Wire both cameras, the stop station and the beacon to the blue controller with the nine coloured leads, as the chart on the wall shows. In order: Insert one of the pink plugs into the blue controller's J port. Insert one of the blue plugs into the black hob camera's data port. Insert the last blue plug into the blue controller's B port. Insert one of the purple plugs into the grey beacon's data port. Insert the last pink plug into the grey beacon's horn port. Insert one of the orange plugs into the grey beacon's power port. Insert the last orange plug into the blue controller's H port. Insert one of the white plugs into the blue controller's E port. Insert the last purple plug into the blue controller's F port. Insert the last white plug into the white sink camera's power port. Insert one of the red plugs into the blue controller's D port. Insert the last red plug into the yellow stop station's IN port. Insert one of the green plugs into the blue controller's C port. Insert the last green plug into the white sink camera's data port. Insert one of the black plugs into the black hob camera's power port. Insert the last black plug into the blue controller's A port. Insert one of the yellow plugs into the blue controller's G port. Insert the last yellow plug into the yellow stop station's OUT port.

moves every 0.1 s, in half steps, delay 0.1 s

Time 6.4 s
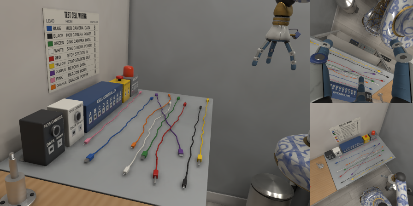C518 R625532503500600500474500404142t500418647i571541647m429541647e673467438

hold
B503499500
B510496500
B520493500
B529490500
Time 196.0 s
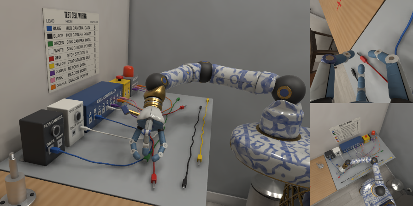C518 R503592408497566425503576565040t500472646i524514647m476514646e558551517

R508520490500488500500
R503506497
hold
hold
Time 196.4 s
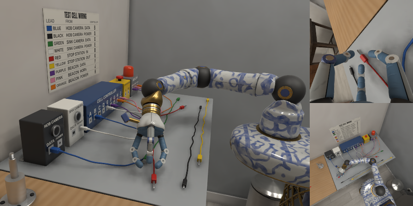C518 R505595406501566424500576566040t500472646i524514647m476514646e557553515

hold
R509508492t500501500i499500500
R519518485500502500500t500505500i496498500m504498500
R519522485
R515522492t500504500i496497500
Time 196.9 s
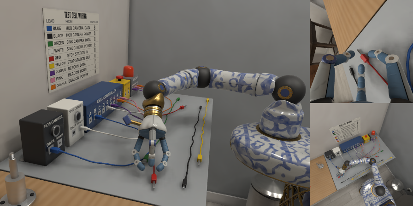C518 R507598404500566425500575566036t500475646i522513647m477513646e557554516

R507520496t500502499i497498499m503498499
R501516499t500510496i487492494m513493494
R500514500t500502499i497499499m502499499
R500514500t500507498i490495496m509495497
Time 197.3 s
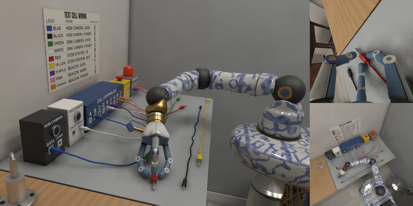C518 R508602404500566424500576566019t500482644i515508644m485509644e557556516

Rt500495502i505504503m495503503
Rt500498502m495503503
R501502499t500498501i501501501m499501501
Rt500507497i491495496m509496496
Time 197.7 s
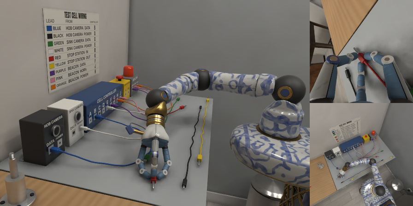C518 R508603404500565424500576565022t500480646i516509645m483508645e557556515

R500504500t500515493i482490490m518491490
R500504500t500515493i481490489m519491489
Rt500517491i475488482m525488483
R500502500t500510494i477491484m523490485
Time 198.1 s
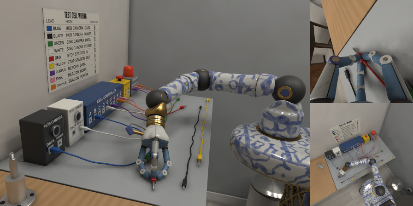C518 R508604404500566424500576566009t500490641i512504643m487504643e557557515

Rt500508495i479492486m521492487
R500504500t500507496i480493488m519494489
Rt500506497i481494489
Rt500509495i477492485m523492486
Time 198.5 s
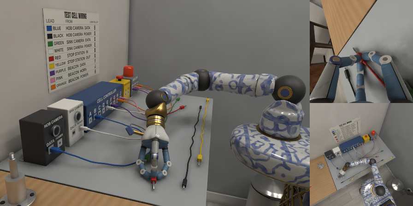C518 R508604404500565424500576565008t500491641i512503643m487504643e557557516

Rt500516490i470488477m529488478
R500504500i469487475m530488476
Rt500517489m531488476
R500502500
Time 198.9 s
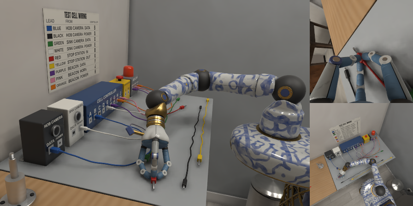C518 R508604404500565424500576565007t500491641i512503643m487503643e557557516

R500498500
R500494500
R500490500
R501486499t500515490i469488475
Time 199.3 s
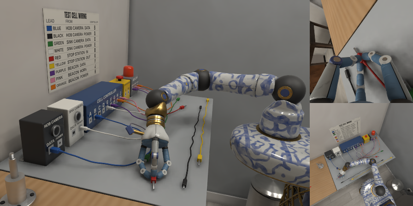C518 R508603404500565424500576565006t500492641i512503643m487503643e557556516

R501482499
R500478500
R500468500m532489475
R500460500
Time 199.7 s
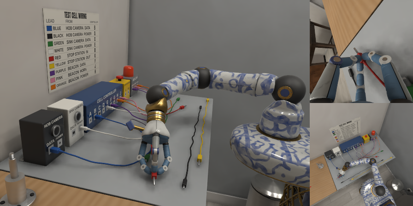C518 R508598403500566425500575566006t500492641i512503643m487503643e557553516

R500462500i469489475
R500468500t500514491i468489475
R500480500
Rm532489475
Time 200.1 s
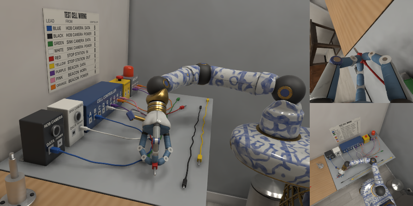C518 R508592403500566425500575566006t500492641i512503643m487504643e557550516

hold
hold
R498490513500510500500i468489474
R495480527500522500500
R492474545499532501500
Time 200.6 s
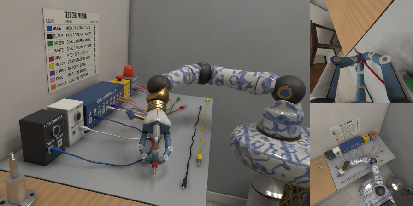C518 R508591404498566424502576565006t500492641i512503643m487504643e558548517

R489478559499538501500
R484484577499542501500t500513492
R480492588497546500500m533490474
R477496594497548500500i467489474
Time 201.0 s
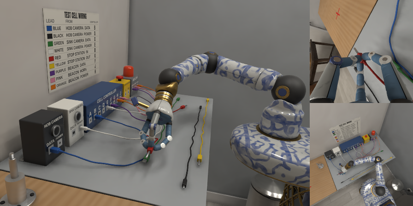C518 R505586417477565427519576562006t500492641i512503643m487504643e568537527

R477500594500548500500
R476500592500546500500i467489473e555392496
R476500592499546501500t500512492e548396481
R480502591499546501500e541452503
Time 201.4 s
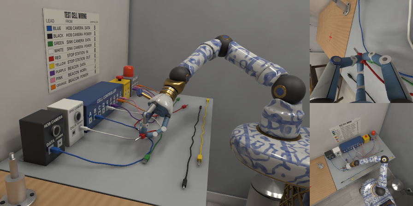C518 R498586441450563441541577548006t500492641i512503643m487504643e583512531

R480502588500546500500
R473500592499548501500
R471498596500548503500t500512493
R473500595500550503500m534490473
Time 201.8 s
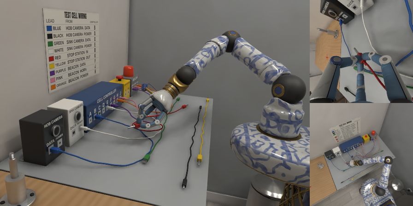C518 R494586461433562461554578531006t500492641i512503643m487504643e591520540

R473502595500550503500
R473504595500550503500i466489472e512546522
R473504595500550503500t500511493
R470506589500548503500
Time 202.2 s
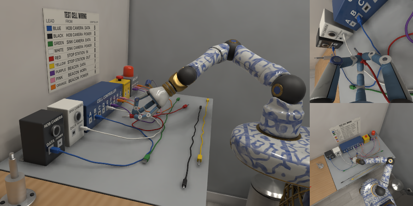C518 R488587482422561487560579510006t500492641i512503643m488504643e594528545

R468510583501546501500
R463518566501538501500
R460522548501530501500
R462524532503524500500m534490472
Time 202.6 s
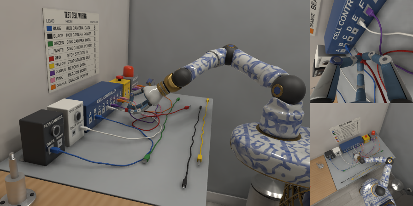C518 R482589498420560508559580493006t500492641i512503643m488504643e591532544

R468524521501518499500
R481516512500510500500e480522493
R493506504i465490471
Rt500510494m535490472
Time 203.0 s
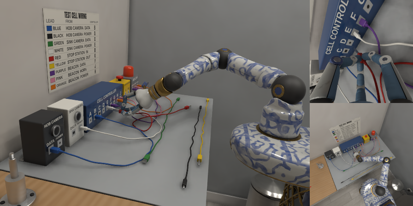C518 R475593504422560519558580486006t500492641i512503643m488504643e585537542

hold
hold
R489502499501502501500
R476504500503502503500
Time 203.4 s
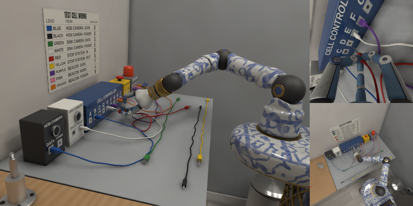C518 R475593504422560519558580486006t500492641i512503643m488504643e585537542

R469506499503502503500
R469504501503502503500t500509494m535490471
R473502500
R480502502
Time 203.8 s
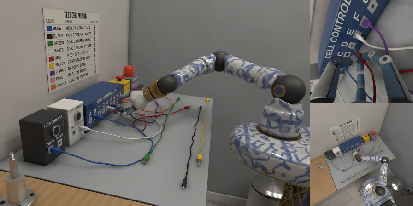C518 R469594504421558521556582486006t500492641i512503643m488504643e580538539

R486500502t500509495
R489500502i464490470
R490500501
R491500502
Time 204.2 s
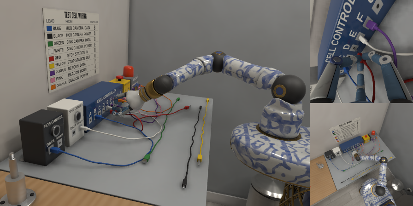C518 R465595504421557521556582486006t500492641i512503643m488504643e578539537

R494498503
hold
R500500500
hold
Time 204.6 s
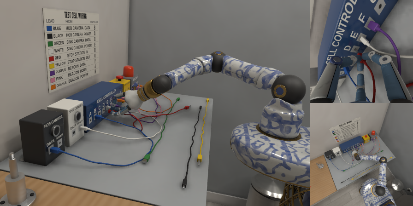C518 R464595505421557521556582486007t500492641i512503643m488504643e578539537

R500500500t500508495
R496500501
R491500502
R490500504i464491470m536491471
R490500504t500508496
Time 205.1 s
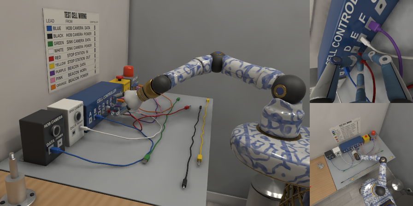C518 R463595505421557521556582486007t500492641i512503643m488504643e577539537

R487500504i465491471m535491472
R484500504i465492473m534492474
Ri465491471m535491472
Rt500507496i465491472
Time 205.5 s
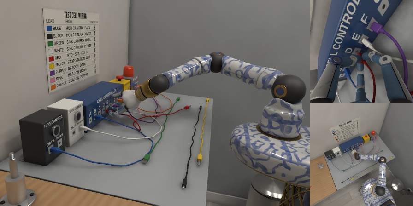C518 R461595505421558521556582486006t500492641i512504643m487505643e576539536

hold
hold
R490500504
R484500504
R481500503i465492472m534492473
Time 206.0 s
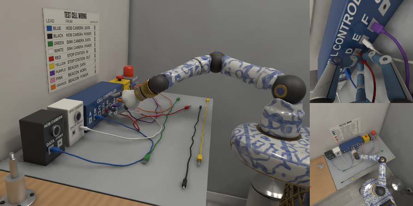C518 R460594505421558521556582486006t500493641i512504643m488505643e575539535

R478500506t500506497
R478500506t500505497m535491473
R484500504t500517489i468484475m531484476
R487502504
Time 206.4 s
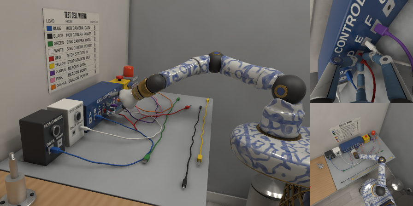C518 R458594506421558521556582486006t500493641i512505643m487505643e574539534

R489504502
R487504504i468484474m531484475
R486504505
Re496514498
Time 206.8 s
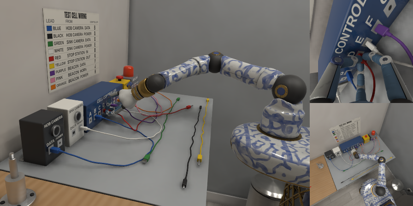C518 R458594506421558521556582486006t500494641i512505643m487505643e574539534

hold
hold
hold
R496502501
R503502500t500512492i475487482m525487483
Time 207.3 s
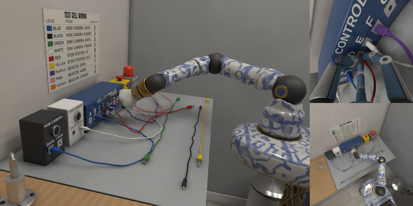C518 R458594506421558521556582486006t500494641i512505643m487505643e574540535

R503500500t500504497i491495495m509496495
R503500500t500500499i500501500m500501500
R504494499i500501500m500501500
R509488498
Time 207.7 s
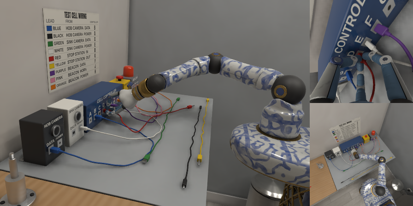C518 R458594506421557521556582486008t500493641i513504644m486505644e575540535

R519482497t500500499i499501499m501501499
R527478494t500496501i502502500m498502500
R531476493i503502500
R530478491t500490504i505504502m496503502
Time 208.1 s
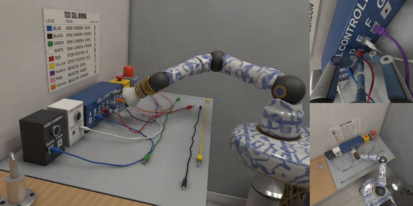C518 R463590505421557521556582486011t500491641i514506644m485507644e578537537

R519486494t500489505i505504502m496503502
Rt500489504i504504502m497504502
Ri503503501m497503501
Rt500496501m498502501
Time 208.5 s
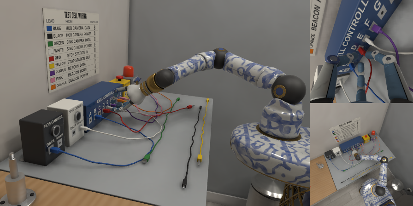C518 R466588504421557521556582486025t500481645i519510646m481510646e579535538

R503498500500502500500t500496501i503502501m497502501
R513492505500512500500t500494501i504503501m496503501
R525486510500522500500i504502500
R540484517499534499500m497502500
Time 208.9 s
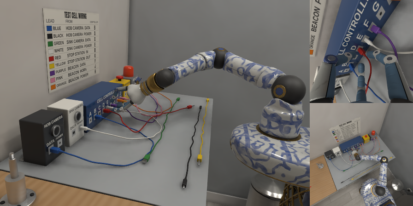C518 R467587504422557524555582484034t500475646i521512647m479512647e579534537

R555488525499542499500
R566494534499550499500e495490494
R573496544499554496500e495494494
R577500549499556496500
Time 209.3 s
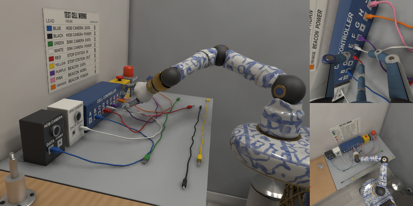C518 R481585512434558548547581465040t500472647i524514646m476514647e579531536

R580502549500556497500
R580502549497556497500
R578504550497556497500e498474489
R577504552499558496500e500444479
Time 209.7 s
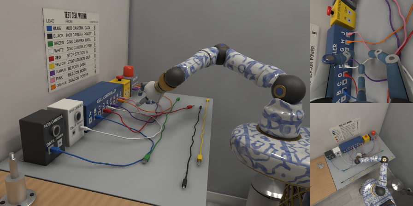C518 R498585523459560568530580448040t500472647i524514646m476514647e580528536

R578502550499558496500e500436473
R578504550497556497500e505436473
R578504553497556497500e510436472
R578504553496558498500e511444474
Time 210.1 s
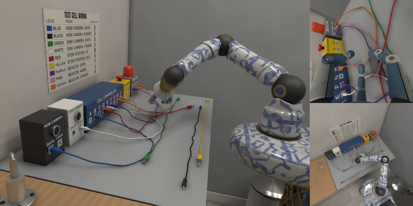C518 R516586534489562578508579439040t500472647i524514646m476514647e582514531

R577504552496558498500e512456481
R578504553497556500500e515472492
R578506553497556500500e517478498
R578508553496556498500e518484502
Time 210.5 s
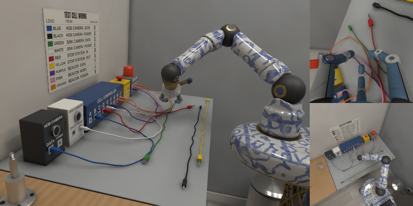C518 R534587545521563575482577439040t500472647i524514646m476514647e585507528

R577508552497556500500e521494511
R566516546497550500500e512500508
R551526538497544500500e504506507
R533530524499534501500
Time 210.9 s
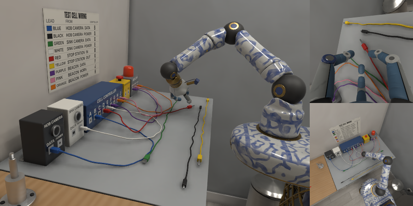C518 R550590555547565560460576449040t500472647i524514646m476514647e588507530

R520530517499524501500
R510518508500514500500
hold
R501500499
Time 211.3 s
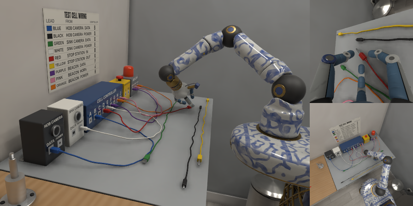C518 R554595558555565552452576455040t500472647i524514646m476514647e587510532

hold
R500502503t500503500i498499500m503498500
R501508513t500505500i496498500m505497500
R504514526499498501500t500505500
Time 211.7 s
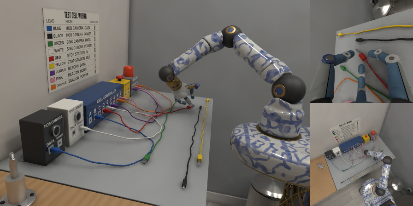C518 R554596558555565552452576456038t500473647i524513646m477514647e587510532

R504520529t500504500i496498500
R505522523500498500500t500507497i492496497m508495496
R502520511t500501500i499500500m501499500
R500518503i500500501
